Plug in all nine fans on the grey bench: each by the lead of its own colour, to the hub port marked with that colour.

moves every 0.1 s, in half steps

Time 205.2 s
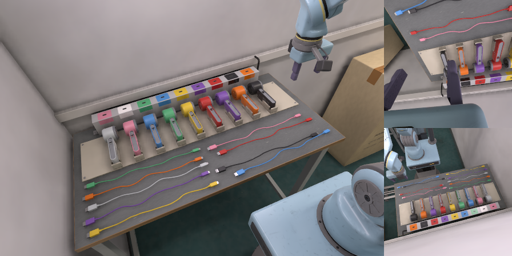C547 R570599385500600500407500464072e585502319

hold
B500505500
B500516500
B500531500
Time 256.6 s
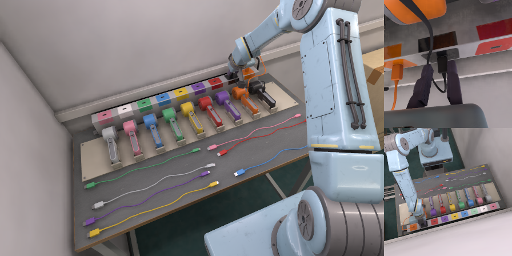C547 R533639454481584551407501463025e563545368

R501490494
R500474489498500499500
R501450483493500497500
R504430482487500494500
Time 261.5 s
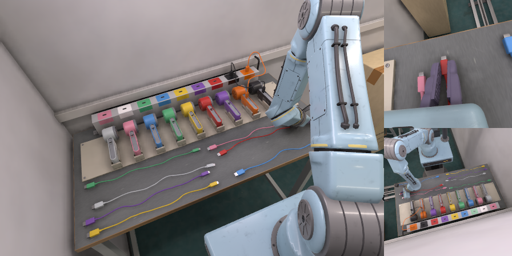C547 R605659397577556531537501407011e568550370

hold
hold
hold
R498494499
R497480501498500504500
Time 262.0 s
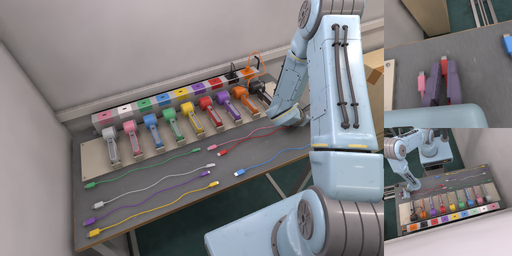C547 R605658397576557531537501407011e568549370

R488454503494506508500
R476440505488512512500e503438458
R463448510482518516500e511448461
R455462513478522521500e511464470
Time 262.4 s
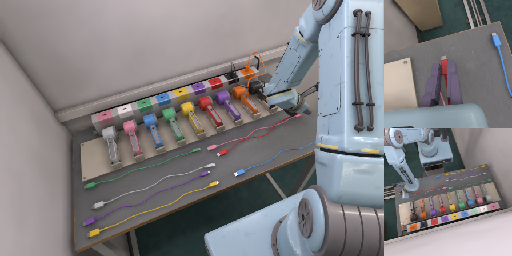C547 R599647399572567517528494404011e569538362

R448470514477526527500
R442474513477530531500
R439478514476532533500
R434478515475534537500
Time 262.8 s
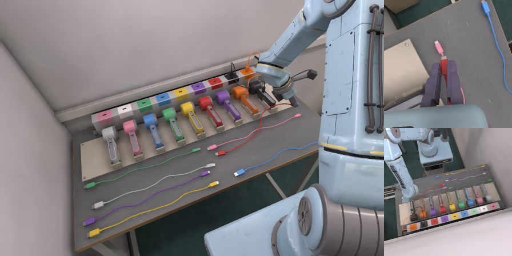C547 R586641402555583489509481402011e572535359

R432478516478538539500
R432478516482542540500
R430478515485544539500
R428480514489546539500e535524509
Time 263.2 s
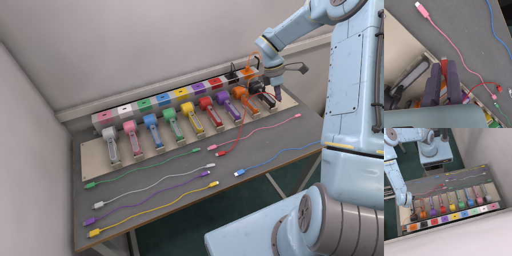C547 R572637405526591468489470405011e577539361

R426480513496548540500
R426484509503550538500
R422486507508552536500
R421488506512552532500
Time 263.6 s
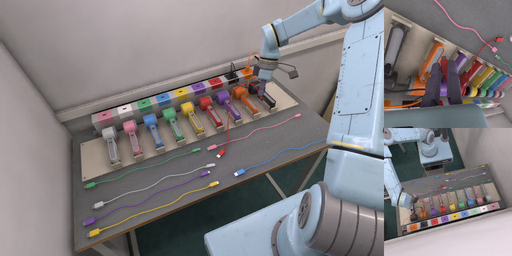C547 R555633408486594468465465413011e585540360

R421490504519552526500
R419494501525552522500
R424498499528550517500
R426500498528546510500
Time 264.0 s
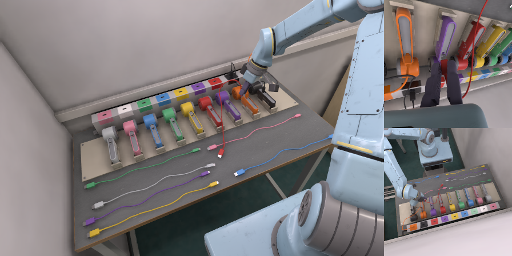C547 R536631409462592499437473427011e586534354

R427502496531542505500
R432504496530540500500
R436504496529538498500
R444504497525532498500
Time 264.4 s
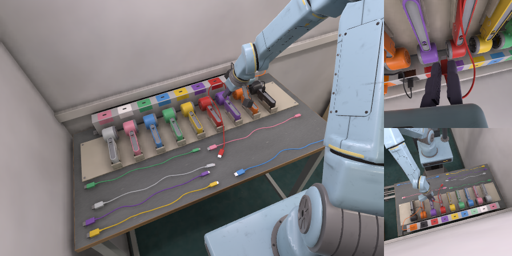C547 R521631408465589530418487444011e571525349

R452506499521524496500
R461506500519522496500
R461510498519520497500
R464526497517518497500
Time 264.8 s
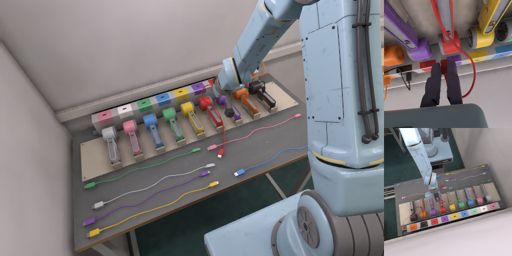C547 R512633408473584548410496457011e549522346

R470542500513516495500
R480538500509510495500
R494524499
R503510499
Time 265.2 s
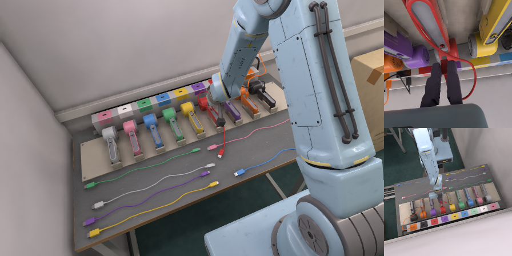C547 R508640408479581554407500463011e536526347

R502504501
hold
hold
R498508499498500499500
R497514501496500498500
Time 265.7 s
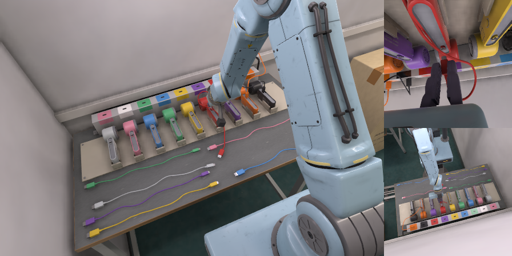C547 R508641408479582553407500463011e536526348

R499514502
R500510500
R500510500
R500512500
